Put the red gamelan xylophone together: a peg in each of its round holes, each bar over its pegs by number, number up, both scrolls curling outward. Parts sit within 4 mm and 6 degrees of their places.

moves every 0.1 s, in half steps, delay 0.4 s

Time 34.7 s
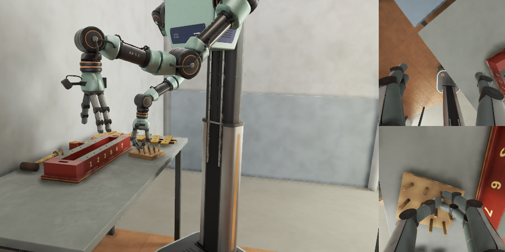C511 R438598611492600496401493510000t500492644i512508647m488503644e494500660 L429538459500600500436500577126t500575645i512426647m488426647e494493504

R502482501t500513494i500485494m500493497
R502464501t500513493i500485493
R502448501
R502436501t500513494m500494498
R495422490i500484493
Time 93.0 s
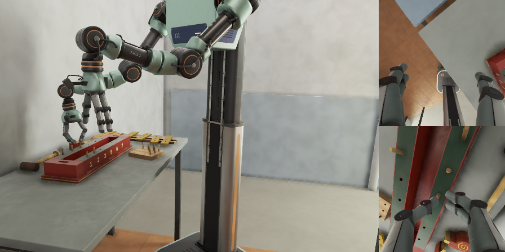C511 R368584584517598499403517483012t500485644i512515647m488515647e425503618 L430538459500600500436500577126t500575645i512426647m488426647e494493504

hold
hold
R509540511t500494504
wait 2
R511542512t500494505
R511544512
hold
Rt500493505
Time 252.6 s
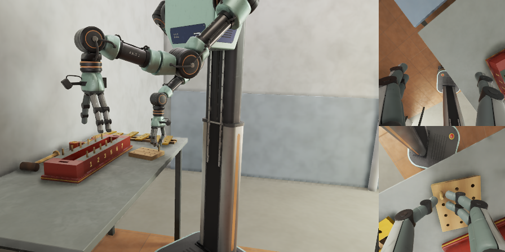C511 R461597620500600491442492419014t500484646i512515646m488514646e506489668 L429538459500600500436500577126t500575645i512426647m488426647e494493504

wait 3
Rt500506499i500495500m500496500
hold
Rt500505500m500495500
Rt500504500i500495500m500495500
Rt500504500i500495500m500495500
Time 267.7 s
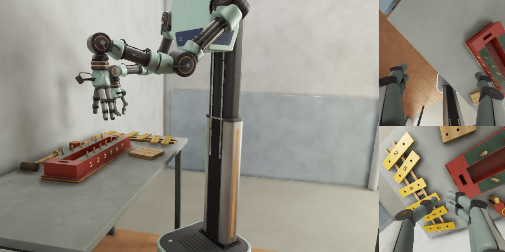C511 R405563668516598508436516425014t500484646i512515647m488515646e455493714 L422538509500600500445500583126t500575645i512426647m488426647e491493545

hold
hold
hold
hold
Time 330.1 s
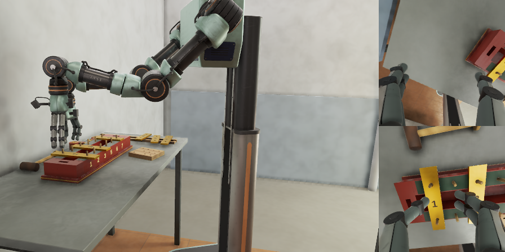C511 R372576569499600501534499594048t500467646i512532647m488532647e448508594 L391557496500600501481500598126t500575645i512426647m488426647e470512505

B497499485
hold
hold
hold
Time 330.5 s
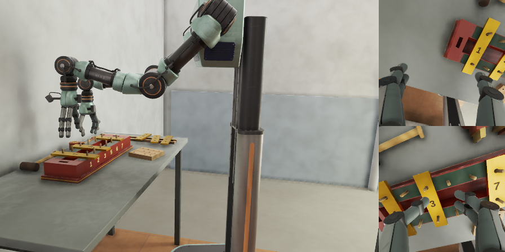C511 R380576597499600500547500588048t500467646i512532647m488532647e459507609 L389556522500600500496500600126t500575645i512426647m488426647e467512517

hold
hold
hold
hold
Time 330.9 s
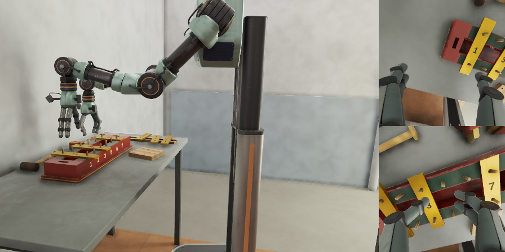C511 R379576596499600501547500588048t500467646i512532647m488532647e459507609 L388557521500600500496500600126t500575645i512426647m488426647e467512518

hold
hold
R511498514500494500500t500499500i500501500m500501500
R518498530500484500500
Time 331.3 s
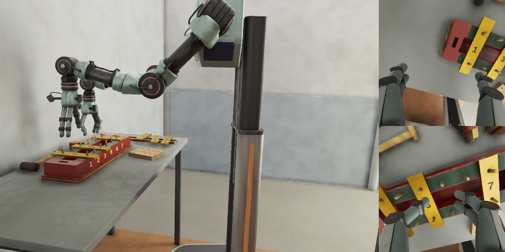C511 R380576597499600501547500588048t500467646i512532647m488532647e459507609 L389557522500600500496500600126t500575645i512426647m488426647e467512518

R529498550500474500500t500499500
R536498569500466500500
R542500583500458500500
R547500593502452501500
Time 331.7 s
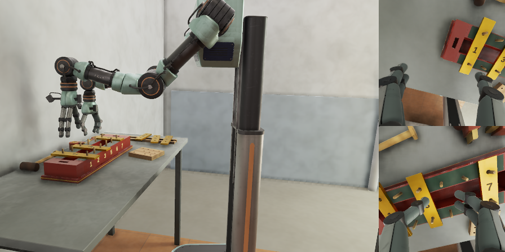C511 R381576599499600501543500590049t500466646i512533647m488533647e461510610 L388557521500600500496500600126t500575645i512426647m488426647e467512518

R549498596502450501500
R549498600502448499500
R550500598501448498500
R549500596501448498500
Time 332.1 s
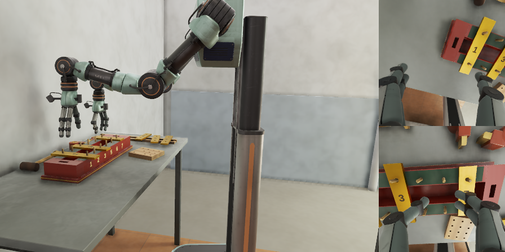C511 R390576616499600501514500599050t500466646i512533647m488533647e470519620 L388557522500600500496500600126t500575645i512426647m488426647e467512518

R550500598500448500500
R548498598500450500500
R548498598502450501500
R548498598502448501500
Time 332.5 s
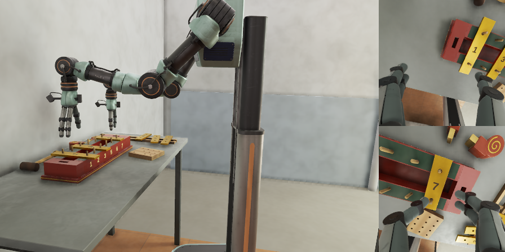C511 R400576637499600501476499597050t500466646i512533647m488533647e481525636 L388557522500600500496500600126t500575645i512426647m488426647e467512518

R549500596500448500500
R550500598501448498500
R549500596501448498500
R549502596502446501500
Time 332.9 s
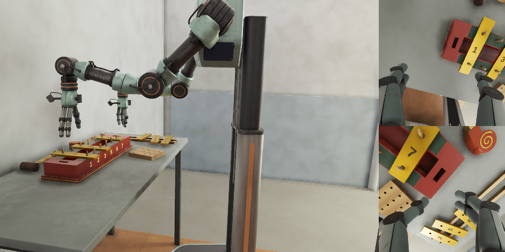C511 R410576658498600501442498581050t500466646i512533647m488533647e491524655 L388557522500600500496500600126t500575645i512426647m488426647e467512518

R544508584502446501500
R539514572502450501500
R531526557500466500500
R526538547500482500500
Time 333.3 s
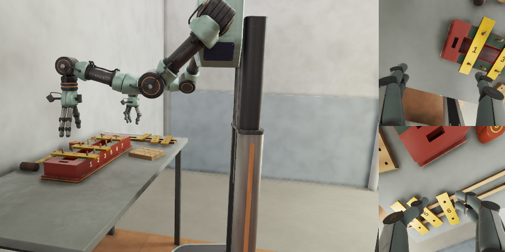C511 R420577679498600501415498553050t500466646i512533647m488533647e501516673 L388557522500600500496500600126t500575645i512426647m488426647e467512518

R518556530
R511566514
R504558501
R502542499
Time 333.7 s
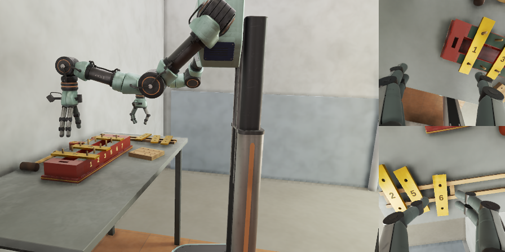C511 R427583693498600500404498529050t500466646i512533647m488533647e506511680 L388557522500600500496500600126t500575645i512426647m488426647e467512518

R501520498
R502506499
hold
hold
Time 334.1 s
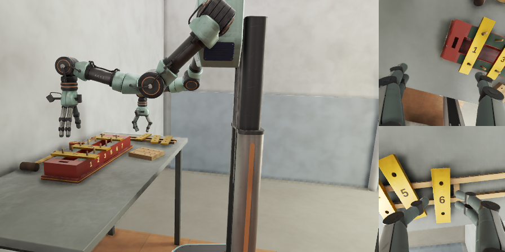C511 R428596695498600500404498528050t500466646i512533647m488533647e504515675 L388557522500600500496500600126t500575645i512426647m488426647e467512518

hold
hold
hold
R501498496
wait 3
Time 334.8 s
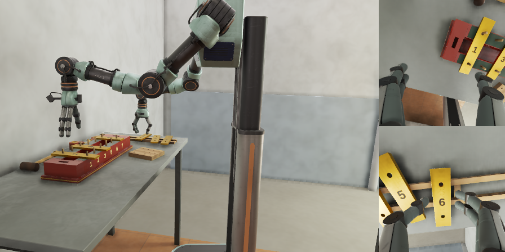C511 R428597695498600501404497528050t500466646i512533647m488533647e503515674 L388557522500600500496500600126t500575645i512426647m488426647e467512518

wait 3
R502512499
R502524499
R503528497
R501522496
R502520499
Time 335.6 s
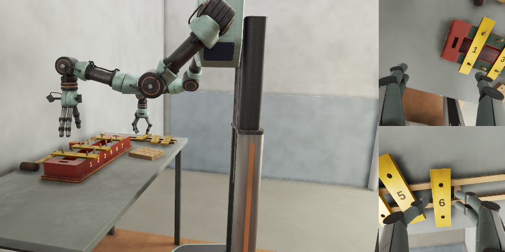C511 R428597695497600501404497528050t500466646i512533647m488533647e503516673 L388557522500600500496500600126t500575645i512426647m488426647e467512518

R502516499
hold
hold
R502498499
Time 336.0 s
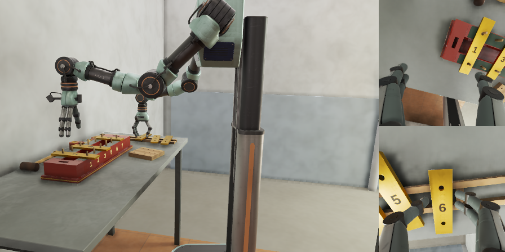C511 R428603694498600501404498528050t500466646i512533647m488533647e501517671 L388557522500600500496500600126t500575645i512426647m488426647e467512518

hold
Rt500504500i500496500m500496500
Rt500505500i500495500m500495500
Rt500505500i500495500m500495500
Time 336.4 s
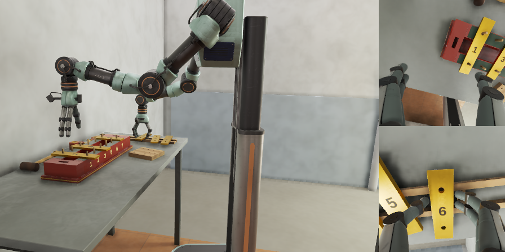C511 R428605694497600501404497528050t500466646i512533647m488533647e500518670 L388557522500600500496500600126t500575645i512426647m488426647e467512518

Rt500505500i500495500m500495500
Rt500501500i500495500m500498500
Ri500495500m500499500
Rt500510497i500494498m500492498
Rt500520494i500487497m500485496
Rt500527490i500481494m500480494
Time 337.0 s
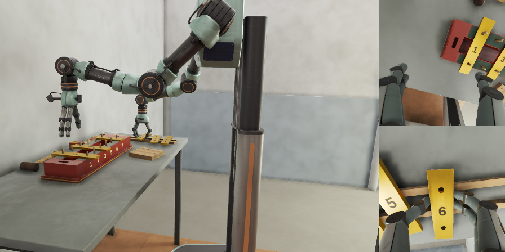C511 R428605695497600501404497528042t500470646i512529647m488529647e500518670 L388557522500600500496500600126t500575645i512426647m488426647e467512518

Rt500523492i500483495m500482495
Rt500524491i500481494m500480494
Rt500525491m500479494
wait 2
R503490497
R503480497
R501474498t500522492i500483495m500481494
R499474498500498500500t500524491i500482495m500480494
R501480490500496500500t500525491i500481495
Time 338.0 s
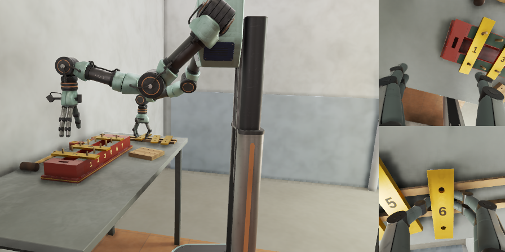C511 R428605694497600501404497529038t500473645i512528646m488528647e500518670 L388557522500600500496500600126t500575645i512426647m488426647e467512518

R499484483502494501500
R497490480502494501500m500479493
R499494481500494500500
R501500484500494500500
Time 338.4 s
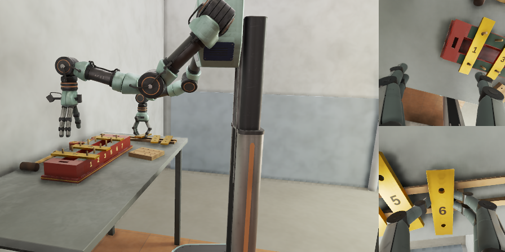C511 R428602694498600500404498528038t500473645i512528646m488528647e502517672 L388557522500600500496500600126t500575645i512426647m488426647e467512518

R501504490
R502508494
R501508496
hold
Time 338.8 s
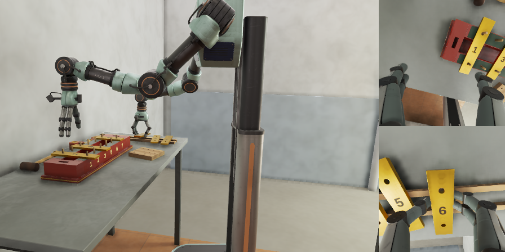C511 R427601690498600500403498523038t500473645i512528646m488528647e502518670 L388557522500600500496500600126t500575645i512426647m488426647e467512517

hold
R502494499
hold
hold
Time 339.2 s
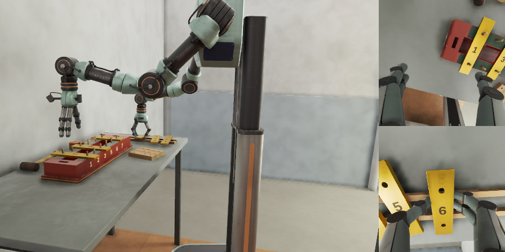C511 R427604689498600500403498522038t500473645i512528646m488528647e501519669 L388557522500600500496500600126t500575645i512426647m488426647e467512518

hold
R502498499t500513496i500490498m500489497
Rt500501500i500499500m500499500
Rt500499500i500501500m500501500
Rt500497500i500502500m500503500
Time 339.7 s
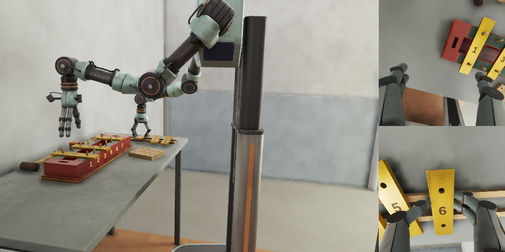C511 R427604689498600500403498522038t500473645i512528646m488528647e501519669 L388557522500600500496500600126t500575645i512426647m488426647e467512518

Rt500497500i500503500m500503500
Rt500495500i500505500m500504500
Ri500503500
Rm500502499
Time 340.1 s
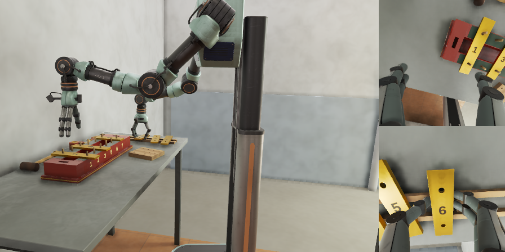C511 R427604689498600500403498522042t500470646i512530647m488530647e501519669 L388557522500600500496500600126t500575645i512426647m488426647e467512518

hold
hold
hold
hold
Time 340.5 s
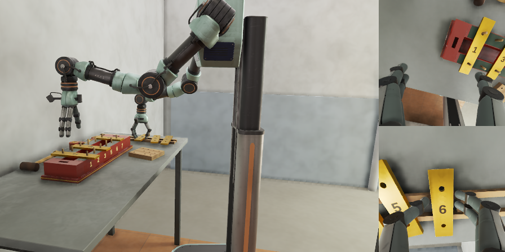C511 R427604689498600500403498522050t500466645i512533647m488534646e501519669 L388557522500600500496500600126t500575645i512426647m488426647e467512518

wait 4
R502486499t500499500
R502476501
R503472511
R507474519
R508478521
R506482521
R505488512
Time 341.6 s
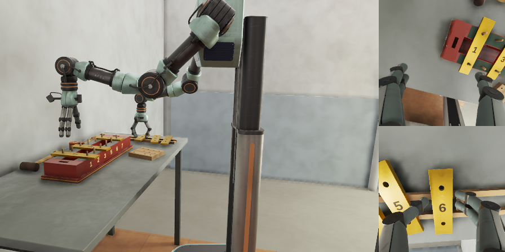C511 R427601690497600500403497522051t500465645i512533647m488534646e502518671 L388557522500600500496500600126t500575645i512426647m488426647e467512518

hold
R502496499
hold
hold
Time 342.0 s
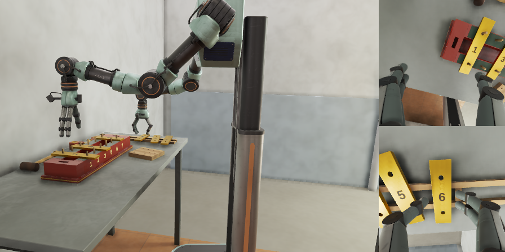C511 R428597695498600500403497522051t500465645i512533647m488534646e504515674 L388557522500600500496500600126t500575645i512426647m488426647e467512518

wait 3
R501512498
R500524500
R500526500
R501522498
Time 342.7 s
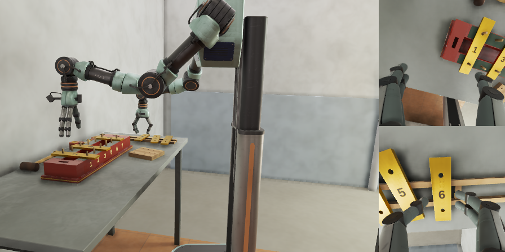C511 R428597695498600500403498522051t500465645i512533647m488534646e504515674 L388557522500600500496500600126t500575645i512426647m488426647e467512518

R503520497
R502516499
R502508499
hold
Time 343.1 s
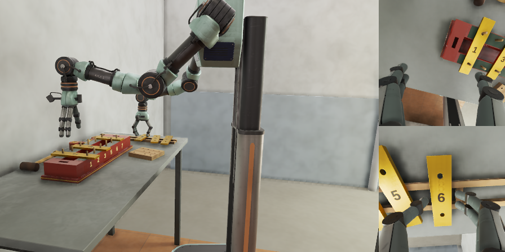C511 R428603695498600500403498522051t500465645i512533647m488534646e501517671 L388557522500600500496500600126t500575645i512426647m488426647e467512518

hold
Rt500505500i500495500m500495500
hold
Rt500505500i500495500
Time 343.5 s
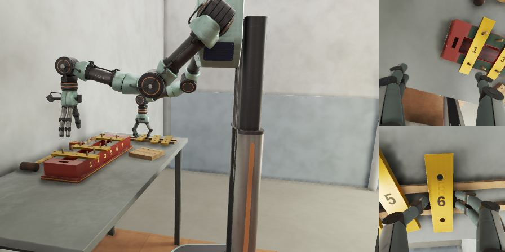C511 R428605695497600500403497522051t500465645i512533647m488534646e500518670 L388557522500600500496500600126t500575645i512426647m488426647e467512518

Rt500505500i500495500m500495500
Rt500501500i500495500m500495500
Rt500501500i500499500m500500501
Rt500510497i500493498m500494498
Rt500520494i500486496m500487496
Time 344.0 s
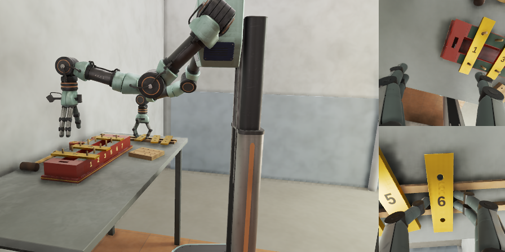C511 R428605695497600500403497522042t500470646i512529647m488529646e500518670 L388557522500600500496500600126t500575645i512426647m488426647e467512518

Rt500526490i500481494m500481494
Rt500525491
Rt500519494i500485496m500485496
Rt500517495i500486497m500487497
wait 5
R501484498
R501468498
R500452500t500519494i500485496m500485496
R502438499t500521493i500483495m500483495
R502424499t500524491i500481494m500481494
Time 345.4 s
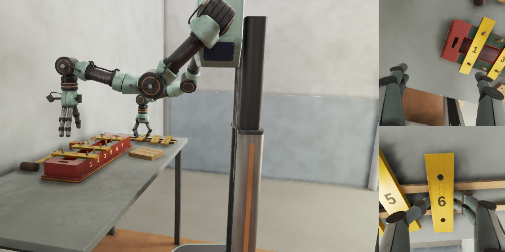C511 R428605695498600500403498522038t500472645i512528647m488528646e500517671 L388557522500600500496500600126t500575645i512426647m488426647e467512518

R501412496500502500500t500525491i500480494
R497412489500514500500
R492422477500528500500
R484442456500538500500
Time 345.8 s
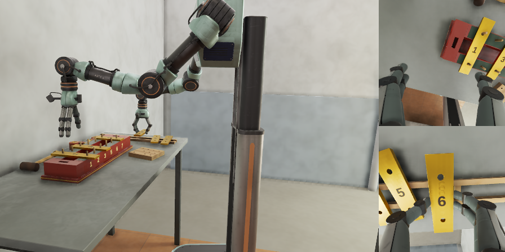C511 R428593695497600501403497522038t500472645i512527647m488527646e505514676 L388557522500600500496500600126t500575645i512426647m488426647e467512518

R475458436500546500500
R465472414500552500500
R462486405500554500500
R458492398500552500500
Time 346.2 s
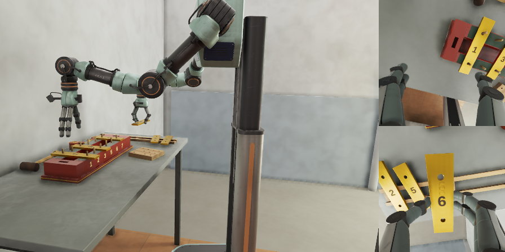C511 R426578690498600501408497539038t500472645i512527647m488527646e506510681 L388557522500600500496500600126t500575645i512426647m488426647e467512517

R458494398500550500500
R458494396500548500500
R459494398500548500500
R459494398499548502500
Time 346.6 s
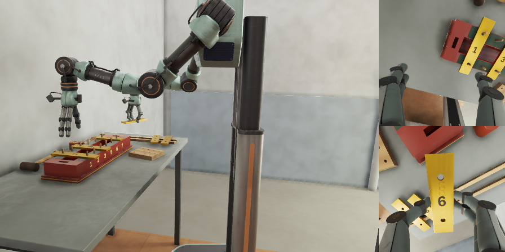C511 R417575671499600502430498571038t500472645i512527647m488527646e498519667 L388557522500600500496500600126t500575645i512426647m488426647e467512518

R459494398501550502500
R461496401502548501500
R458494396500548500500
R460496403499548502500
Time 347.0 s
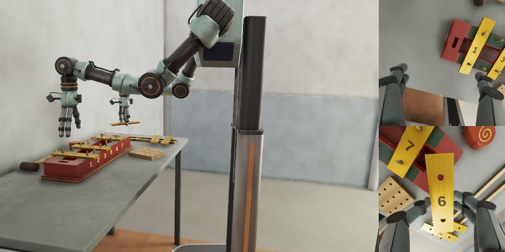C511 R407575649499600502460498592038t500472645i512527647m488527646e488525647 L388557522500600500496500600126t500575645i512426647m488426647e467512518

R464496412499544502500
R473500429500540500500
R481502446500534500500
R485508460499524502500
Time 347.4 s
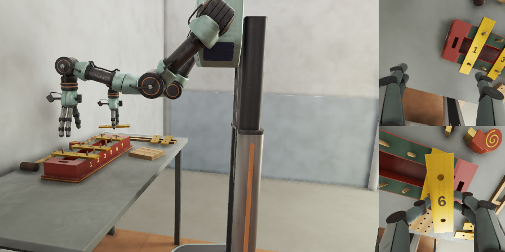C511 R398575628500600503495497600038t500472645i512527647m488527646e478524628 L388557522500600500496500600126t500575645i512426647m488426647e467512518

R488512469499512502500
R494518477
R498518487
R500510494
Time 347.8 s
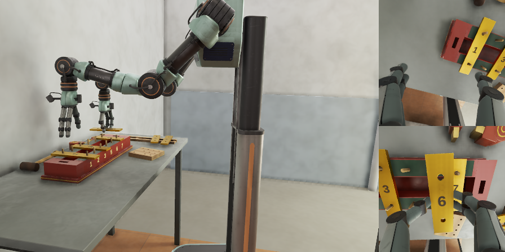C511 R393577616501600503520497598038t500472645i512527647m488527646e472520619 L388557522500600500496500600126t500575645i512426647m488426647e467512518

R501502496
hold
hold
hold
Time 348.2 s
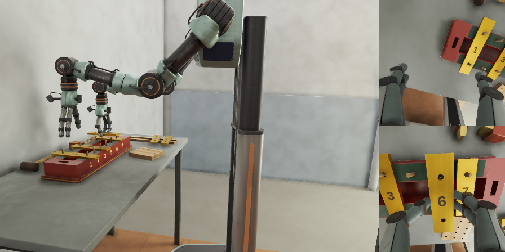C511 R391581612501600502522497598038t500472645i512527647m488527646e471519617 L388557522500600500496500600126t500575645i512426647m488426647e467512518

hold
hold
R503494503
hold
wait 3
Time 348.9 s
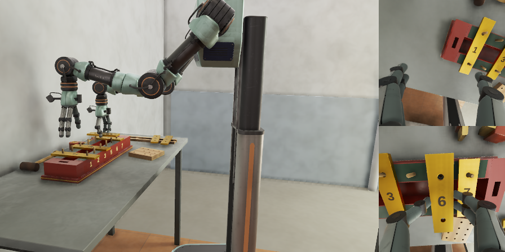C511 R391581612501600502521498598038t500472645i512527647m488527646e471519617 L388557522500600500496500600126t500575645i512426647m488426647e467512518

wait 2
R502498499
R503502497501500502500
R504504495
R503504497
R502504499
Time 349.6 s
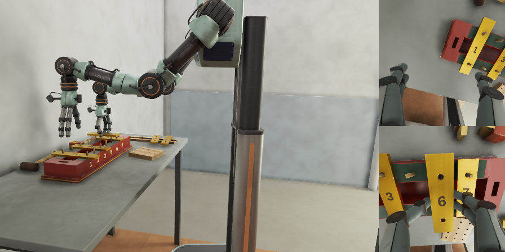C511 R391582613501600502521498598038t500472645i512527647m488527646e471519617 L388557522500600500496500600126t500575645i512426647m488426647e467512518

R502504501
R502506499
R502506499
R502504499
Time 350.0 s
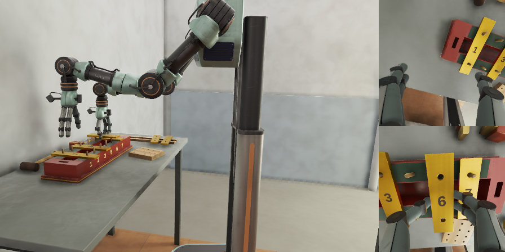C511 R391584612500600503521497598038t500472645i512527647m488527646e471519616 L388557522500600500496500600126t500575645i512426647m488426647e467512518

R502504499
R502504501
R502506501
R504506501
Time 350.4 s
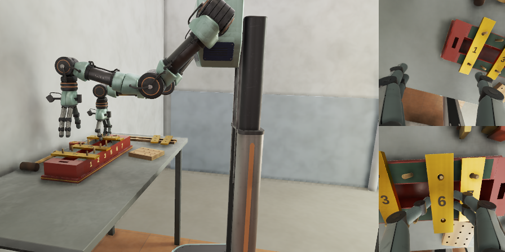C511 R391586612500600503521497598038t500472645i512527647m488527646e471519616 L388557522500600500496500600126t500575645i512426647m488426647e467512518

R504504499
R504506499
R502506499
R502504499
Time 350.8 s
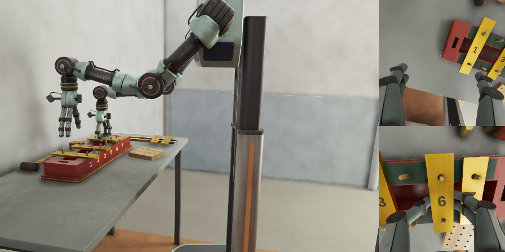C511 R391588612500600503521497598038t500472645i512527647m488527646e471519617 L388557522500600500496500600126t500575645i512426647m488426647e467512518

R504502499
R504500499
R504500501
R504500501500502500500
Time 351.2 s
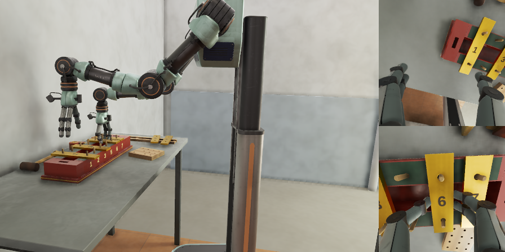C511 R391591612500600503521497598038t500472645i512527647m488527646e470519617 L388557522500600500496500600126t500575645i512426647m488426647e467512518

hold
hold
R502496501t500524492i500480493m500480494
hold
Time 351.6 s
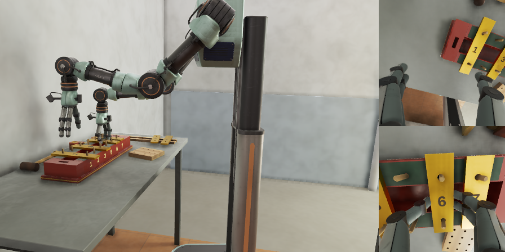C511 R391591612500600503522497598038t500472645i512527647m488527646e470519617 L388557522500600500496500600126t500575645i512426647m488426647e467512518

hold
hold
R502494499
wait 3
R502498501t500517495i500486496m500486496
R504500501t500505499i500496499m500496499
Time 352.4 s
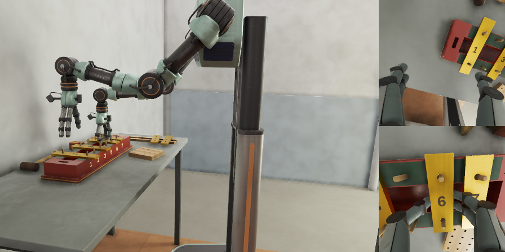C511 R391591612500600503522497597038t500472645i512527646m488527646e470519617 L388557522500600500496500600126t500575645i512426647m488426647e467512518

R504502501t500499500i500501500m500501500
Rt500498500i500502500m500502500
Rt500497500i500503500m500503500
Rt500497500i500503500m500504500
Ri500504500
Rm500504500
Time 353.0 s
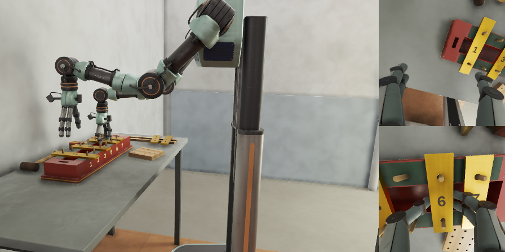C511 R391591612499600503522497597041t500470645i512528646m488528646e470519617 L389557521500600500496500600126t500575645i512426647m488426647e467512518

Ri500504500
hold
Rm500504501
Ri500504501
